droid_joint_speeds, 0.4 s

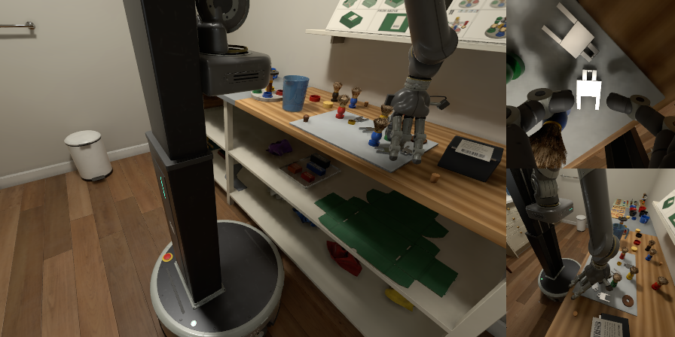R joints 27 47 -8 103 1 37 86, 514 -295 894, 0 0 -100, -73 -68 0, 38, tips 0 -32 158, 30 125 157, 0 29 160, -30 124 157. Torso joints 864. Base. Camera -251 -608 1226, 47 69 -55, 84 -55 3

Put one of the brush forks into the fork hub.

[0.01, 0.12, 0.02, -0.01, 0.07, -0.16, 0.02, 0.75, 0.000, 0.000, 0.000, 0.000, 0.000, 0.000, 0.000, 0.000, 0.000, 0.000, 0.000, 0.000, 0.000, 0.000, 0.000, 0.000]
